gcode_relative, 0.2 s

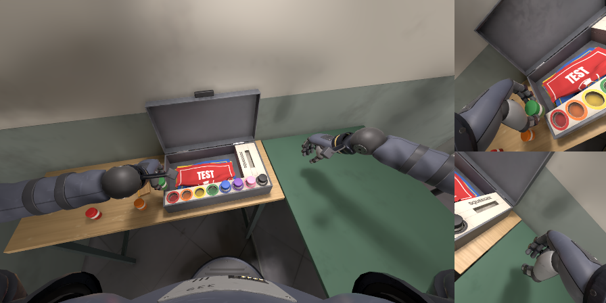R 512 -318 148, 0 0 -100, 93 36 0, 20, tips 15 29 124, 21 65 125, 4 64 125, -13 65 121, -28 66 109. L 406 236 148, 0 1 -100, -98 -18 0, 27, tips 15 -24 125, 24 -66 126, 6 -67 125, -10 -43 56, -22 -42 51. Base. Head 0 52. Camera 125 0 675, 62 0 -79, 0 -100 0

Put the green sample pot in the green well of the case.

T1 G91 G1 X0.0 Y0.0 Z0.0 A0.0 B0.0 C0.0 S20.6
T2 G91 G1 X-0.8 Y-45.1 Z0.1 A0.0 B0.1 C-3.1 S12.3
